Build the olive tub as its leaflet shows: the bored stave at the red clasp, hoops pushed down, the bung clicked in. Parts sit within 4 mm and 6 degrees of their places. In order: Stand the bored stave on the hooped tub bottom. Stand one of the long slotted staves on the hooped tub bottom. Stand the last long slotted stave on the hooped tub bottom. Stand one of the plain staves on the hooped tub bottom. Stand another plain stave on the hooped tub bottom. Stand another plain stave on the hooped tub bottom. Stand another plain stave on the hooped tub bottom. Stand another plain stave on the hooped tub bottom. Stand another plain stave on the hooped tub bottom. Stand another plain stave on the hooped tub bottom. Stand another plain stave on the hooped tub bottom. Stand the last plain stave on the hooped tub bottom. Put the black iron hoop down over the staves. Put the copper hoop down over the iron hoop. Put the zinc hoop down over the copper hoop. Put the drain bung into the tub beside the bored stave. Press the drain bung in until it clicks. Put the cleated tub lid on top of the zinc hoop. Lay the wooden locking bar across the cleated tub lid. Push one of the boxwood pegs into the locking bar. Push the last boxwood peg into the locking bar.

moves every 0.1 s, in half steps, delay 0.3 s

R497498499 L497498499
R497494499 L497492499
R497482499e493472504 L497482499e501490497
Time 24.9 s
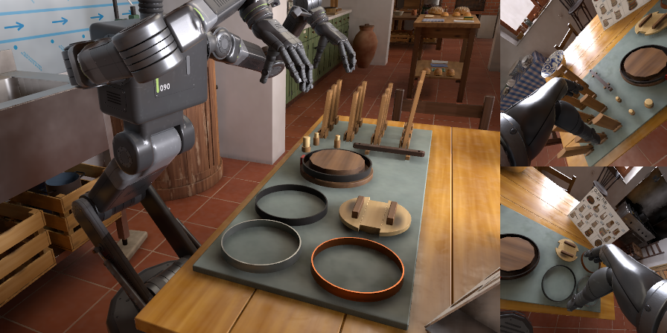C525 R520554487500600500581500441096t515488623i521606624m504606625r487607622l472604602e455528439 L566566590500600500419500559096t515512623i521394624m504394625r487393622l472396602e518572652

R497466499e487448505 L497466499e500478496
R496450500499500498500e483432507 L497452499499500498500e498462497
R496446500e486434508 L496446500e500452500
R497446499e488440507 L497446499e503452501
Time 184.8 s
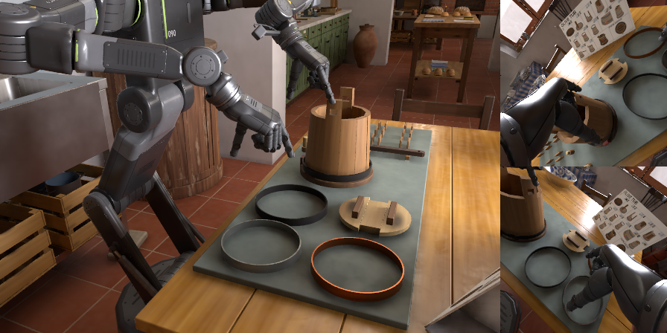C525 R506582450503598521599499487072t515488623i515605624m506544574r490540566l479539560e406521424 L538569507506600503417503556072t515512623i515394624m506456574r490460566l478461560e542511592

R525574504511510499500 L482602480484480509500e478580478
R520568503508508498500 L488600486486484508500e477578488
R513562502503506498500 L494598494488488507500e479568496
R508556502502504499500 L498592501490490503500e479560500
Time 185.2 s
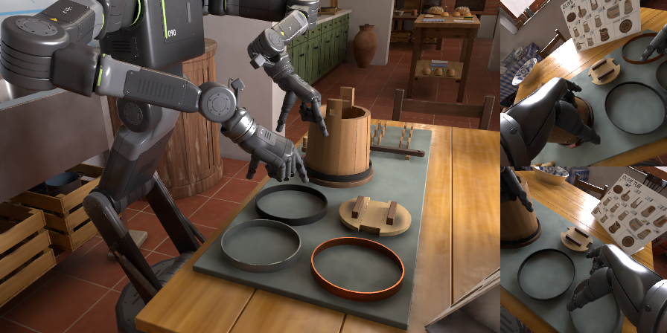C525 R514599451508594532597500477072t515488623i515605624m506544574r490540566l479539560e415527424 L531589496497599488407502538072t515512623i515394624m506456574r490460566l478461560e539525583

R504546503502502499500 L501574506494494501500e482546501
R501534502 L500550504e487530498
R499520503 L499528503
hold
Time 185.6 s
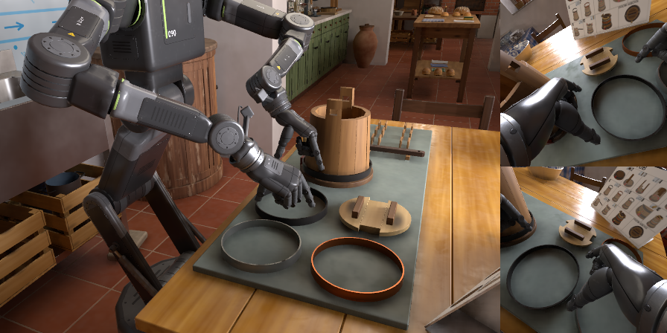C525 R518611451510593536596500473072t515488623i515605624m506544574r490540566l479539560e420534426 L530608493494598480404500529072t515512623i515394624m506456574r490460566l478461560e535540582

hold
hold
hold
hold
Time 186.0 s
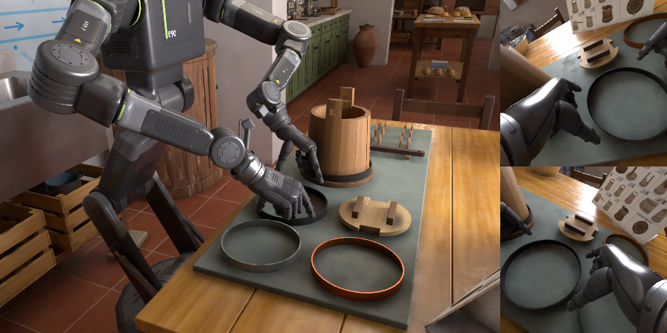C525 R518618451510593536596500473072t515488623i515605624m506544574r490540566l479539560e422536427 L530618494494597478404500527072t515512623i515394624m506456574r490460566l478461560e533544582

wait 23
R499514503t500505502i500494502 L498514501t500494501i500504501
R497528504 L498528501
R497532506500502500500t500504501 L497530499t500495501i500504501
R499522507t500504501i500496501 L497522495i500503501
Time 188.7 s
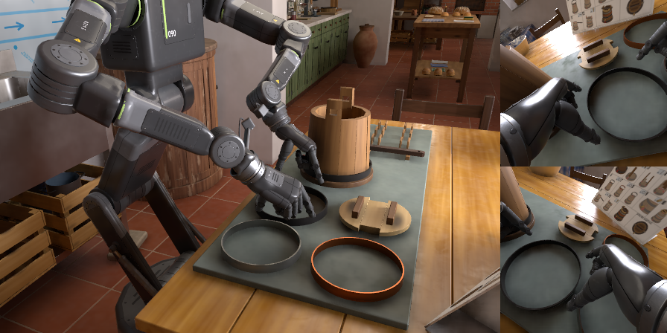C525 R518618451510593536596500473072t515488623i515605624m506544574r490540566l479539560e422536427 L530618494494597478404500527072t515512623i515395624m506456574r490460566l478461560e533544582

R502510512t500511502i500489502m500500498r500500498l500501498 L495510491
R502502515t500505501i500497501m500499500r500500499l500500499 L494502490
R502498512t500512502i500490502m500500498r500500498l500501498 L496498493
Rt501497499i500506498m500500501r500500501l500500501
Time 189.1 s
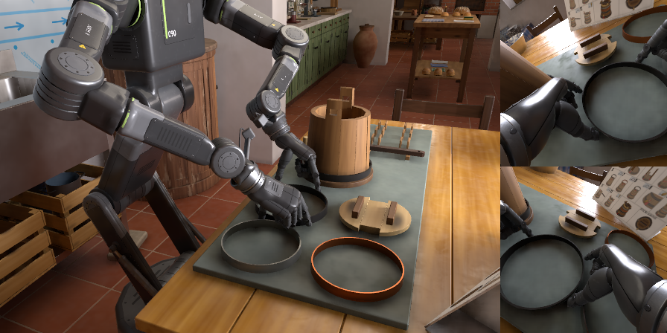C525 R518624452511593536596500472062t515494625i515598626m506544574r490540566l479539560e423539428 L530624492494597478404500528063t515506624i515400625m506456574r490460566l478461560e531548581

Rt502498500i501504499 L497498499
Rt503510501i501493501m500500499r499500500l501500500 Li501501500
Rt503522502i501479503m500500497r500500497l501500497 Lt502497501i501502501
Rt504520502i501482503 Lt502492502i501506502m500500499r500500499l501500499
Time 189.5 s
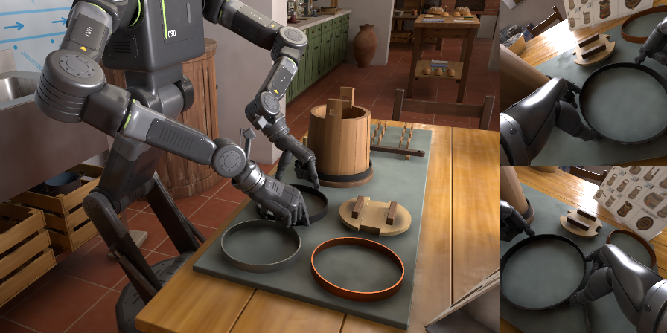C525 R518624453510593536596500472059t513496625i514596626m506544573r490540565l478539559e423541428 L529624491494598479404500527064t513507624i514400625m506456574r490460566l478461560e530548579

Rt503516502i501487502m500500497r500500497 Lt502488502i501511502m500500497r500500497l501500497
Rt503509501i502494501m500500497r500500497l501500498 Lt504487502i501514503
Rm500500497l500500498 Lt505487502m500500497r500500497
Rt503506500i502496500m500500497r500500497l500500498 Lm500500497r500500497l501499497
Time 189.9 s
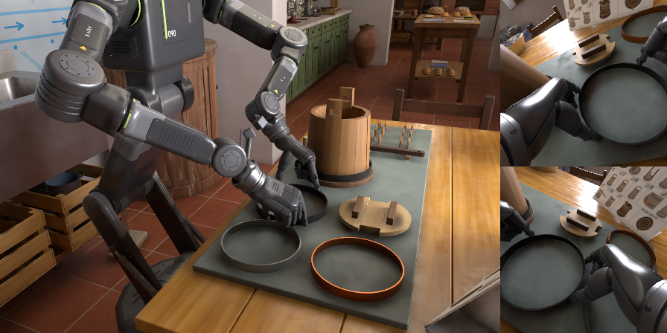C525 R518624453510593536596500472048t513503626i514588628m506544571r490540563l479539557e423540428 L529624491494598479404500527063t512506624i514399625m506456574r490460565l479461559e530548579

R500498509i502497500m500500497r500501497l500500498 L496494497m500500497
R500480509i501497500m500500497l500501498 L496478497m500500497r500500497
R500456509m500500497r500501498l500501498 L496454497i502510502m500500497r500499497l500500498e512472498
R503422510m500501498r500501498 L496422497e521454500
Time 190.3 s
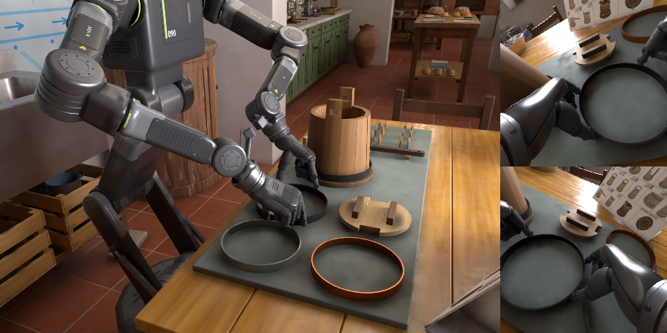C525 R518624453510593536596501472048t513504626i514588628m506544567r490540560l479539554e423540428 L530624491495598479404501527060t511504624i513402626m506456570r490460562l479461555e530548579

R501402511m500501498l500501499 L496400497t506489502m500500497r500499497l500500498e523448503
R502388512r500501499l500501499 L497388499497502502500e525446511
R503382514r499501499 L499382503495502503500m500500497r500499498l500499499e526438513
R508382518l500501499 L504382507492500502500e524440519
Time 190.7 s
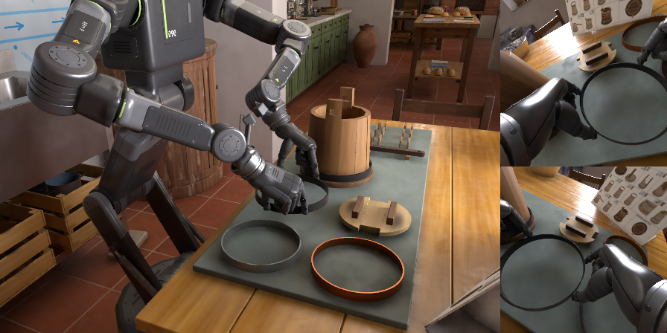C525 R518613453510593536596500472047t511505626i514590627m506544564r490541557l478540552e421537427 L530613491495598479404501527058t511503625i513404626m506456567r490459559l479460553e533543580

R513382523r499501499 L509382511492500502500e523440524
R517384530 L512384518493500504500t506491502m500499499r499499499l500499499e522444536
R520388537r500501500 L517388527493502504500e519442538
R530394550 L526394538492502502500e518444554
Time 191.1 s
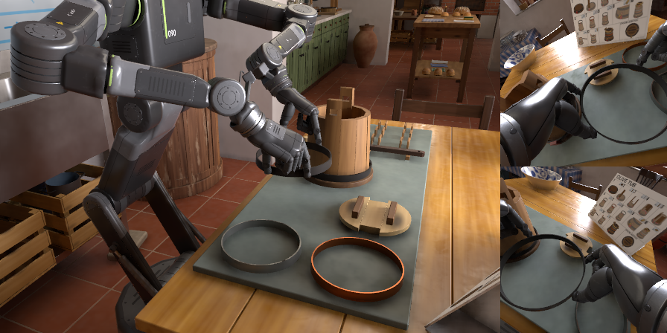C525 R519591454511593535596500472047t511505625i513590627m506545563r490542556l478542551e417528425 L530591493493597475404500527057t511502625i513404626m506456563r490458557l479459552e538532583

R538402561 L536402549492502502500e516446566
R549418576 L547416563492500502500
R556434584 L554434573492500502500
R562450591 L561450581
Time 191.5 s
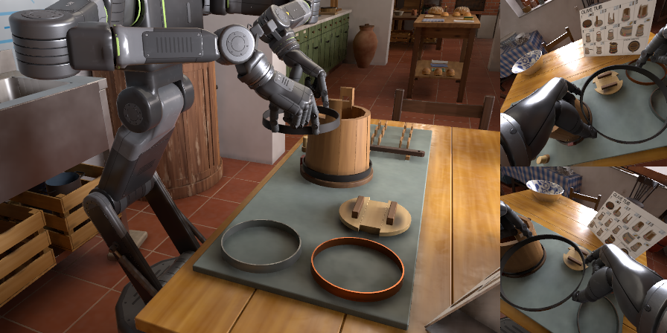C525 R524569460511593536596500472047t510505625i513590627m506545563r490543556l478542551e420522424 L535569499492595471404500528057t512502625i513404626m506455563r490458556l478459551e542520593

R565466597500500500500e604490527 L563466584492502502500
R567482600 L564482586492502502500
R569494599 L563494589492500502500
R565512597 L561510585t507491501r500499500e473508595
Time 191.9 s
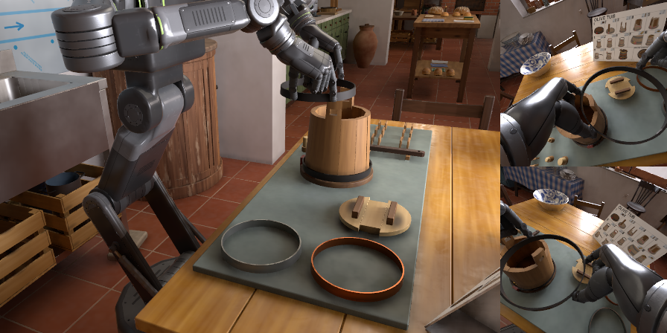C525 R534558473510593536596500472047t510506625i513590627m506545563r490543556l478542551e436521426 L546558512491594468404500527057t511502625i513404626m506455563r490458556l478459551e544514612

R559522589 L556520576e473502579
R543526570 L542526555
R527528549 L524528535
R512514525 L508512514
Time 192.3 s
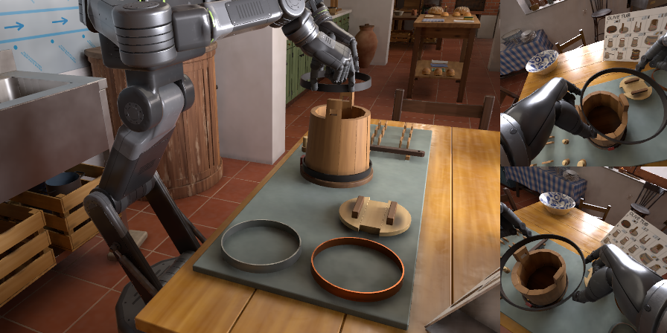C525 R550558494510593535596501471047t510506625i513590627m506545563r490543556l478542551e456520434 L561558533490593464404500527057t511501625i513404626m506455563r490457556l478459551e539515634

hold
hold
hold
R498508505 L493510492
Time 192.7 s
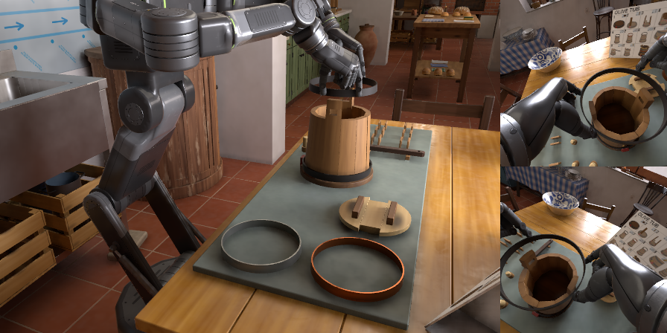C525 R555563502510593535596501471047t510506625i513590627m506545563r490543556l478542551e465524440 L567563541490593464404500527057t512501625i513404626m506455563r490457556l478459551e536516643

R497524504 L493524492498502501500
R496544505 L493542492
R497554506 L493552492
R497552506 L493552492
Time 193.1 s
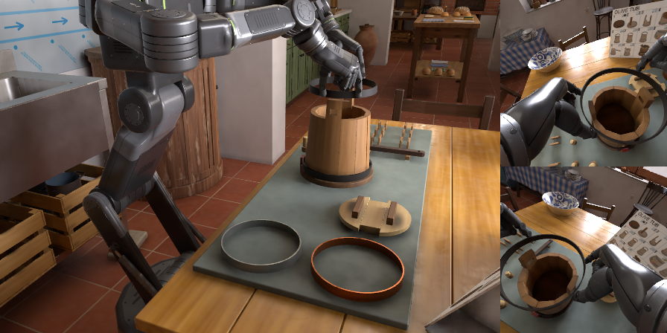C525 R555564501510593535596500471047t510506625i513590627m506545563r490543556l478542551e465524440 L566564540490593464404500527057t512501625i513404626m506455563r490457556l478459551e536517643

R498546508 L494546494
R498540508 L494540494
R498538508 L494538494
R497550506 L493546492e501516490
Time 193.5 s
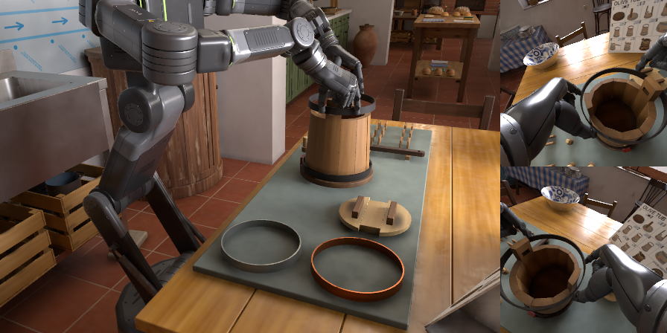C525 R555576501510593535596501471047t510506625i513590627m506545563r490543556l478542551e464530441 L566576540489593464404499528057t512501625i513404626m506455563r490457556l478459551e535522642

R498562508 L494560494
R499570507 L494568494
R499572507 L494572494
R498562508 L493560492
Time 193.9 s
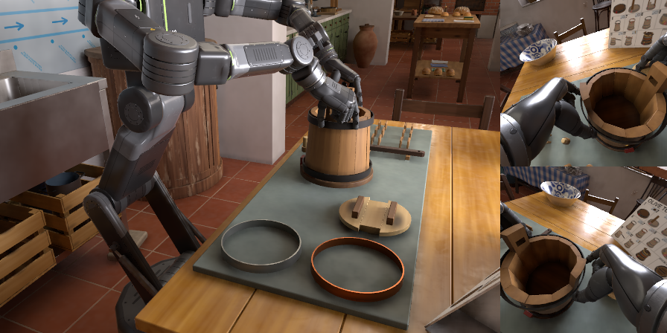C525 R555586501510593535596501471047t510506625i513590627m506545563r490543556l478542551e464534442 L566586540489593464404500528057t512501625i513404626m506455563r490457556l478459551e535526641

R496550509 L493548492
R498534508 L493534492
R498524508 L494522494
R499512507 L494510494
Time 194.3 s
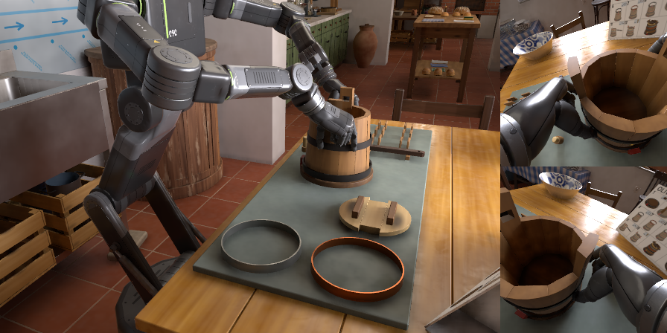C525 R555600501510593535596501471047t510506625i513590627m506545563r490543556l478542551e463541444 L566600540489593465404499528057t512501625i513404626m506455563r490457556l478459551e534533639

hold
L496500493
hold
Ri502496500 Lt505493501i501506501
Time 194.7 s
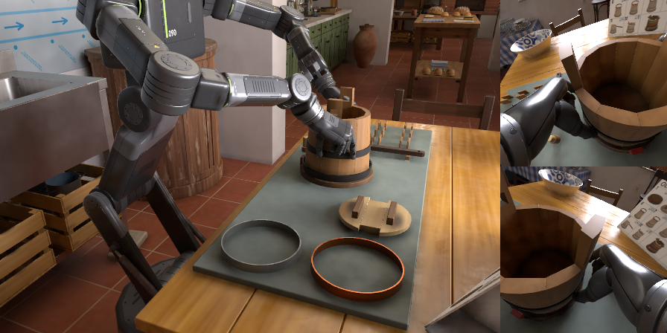C525 R555604501510593535596500471047t510505625i513590627m506545563r490543556l478542551e463544445 L566604540489593464404500528057t513502625i513404626m506455563r490457556l478459551e534536639

Rt505499501i502501500m500500502r500499502l500499501 Lt501497500i500502500
Rt505490500i502510499m500499506r500499504l501498505 Lt500500501i500499500
Rt505484498i502515497m500497509r500497507l501497506 Lt500501500i500498500
Rt505484497i502514497m500499508r500498508l501498507 Lt501501501i501498500
Rt505489497i501509497m500500506 Lt502501500i501499500
Rt503493498i500503499r500500502l500500502 Lt502505499i501496499m500500502r500501501l500501501
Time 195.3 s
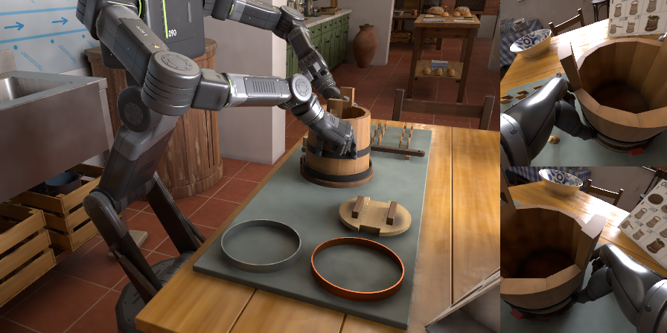C525 R555604501510593535596500472056t511499625i514596626m506544566r490542559l478540553e463544446 L566605540489593464404499528060t511504625i512403626m506455563r490457556l478459551e534536638

Rt501499500r500500501l500500501 Lt504507498i502494498m500501506r500500503l501502503
Rt499502500 Lt505508498i503493498m500502507r500502506l501502505
Rt499503501 Lt503504499i503493498m500501507r500501504
Lt501501500i503493498m500500506r500503504
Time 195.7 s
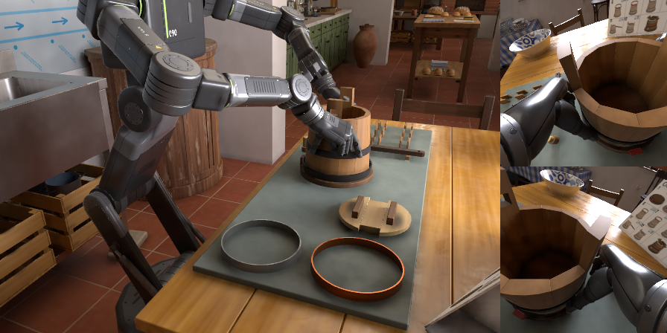C525 R555605502510593536596500472075t516485622i515606623m506543574r490540565l478539559e463545446 L566605539489593464404499528065t512507624i513400625m506455564r490457556l478459551e534536638

Li501495498r500502504l500500502
Li499500500
Li499502501m500500501l500500502
Lr500499501
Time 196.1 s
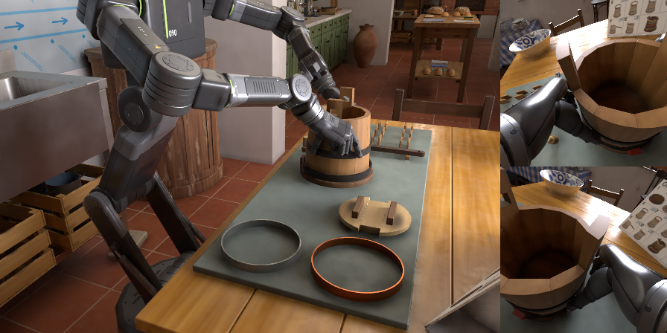C525 R555605502510593536596500472072t515487623i515606623m506543574r490540566l478539559e463545446 L566605539489593464404499528073t516513623i516393623m506457572r490460562l479461556e534536638

Lr500499501l500500502
R496496497 L499496503
R494494485 L503492514r500500501
R490486474 L506484527l501500501e497480520
R488464466 L507464533
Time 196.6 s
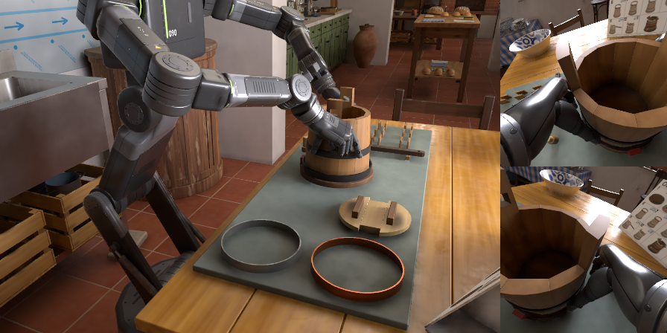C525 R555605502510593536596500472072t515488623i515606623m506543574r490540566l478539559e463545446 L566605539489593464404499528072t516512623i516394624m506457574r490460565l478461559e534536638

R489440467 L507442533
R492418477 L504420520
R496408493 L499408507
R498402501 L497400499
